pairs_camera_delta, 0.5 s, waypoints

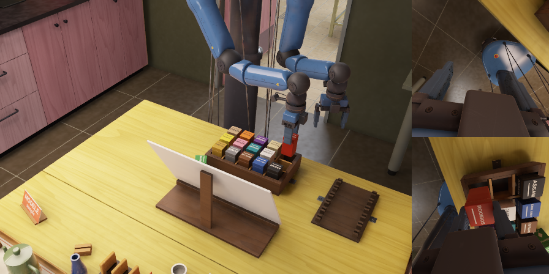R 310 0 1546, 0 80 60, -54 50 -68, 43. L 482 -52 1657, 0 80 60, -100 -4 6, 94. Base. Camera 1074, 0 -80 -60

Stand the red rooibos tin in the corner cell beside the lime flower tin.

R: position x=+0 y=+50 z=+38 rotation rx=-0.1 ry=+0.1 rz=+0.1 grip=-10 | L: position x=+0 y=+0 z=+0 | base forward=+0 left=+0 turn_left=+0.0
